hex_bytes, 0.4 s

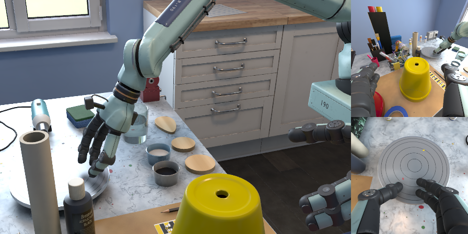R -188 551 847, -44 88 -18, -39 -1 92, 32, tips 0 -28 176, 15 26 178, -15 27 178. L 197 330 505, -90 41 14, 13 -5 99, 152, tips 0 92 177, 15 -91 178, -15 -91 178. Camera 1366, 1 45 89, 100 -2 0

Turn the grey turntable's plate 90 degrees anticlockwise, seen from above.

8BB9AE86480A80D807C858008008008008008008008008008007FF7FF800800800000800800800800800800800800800
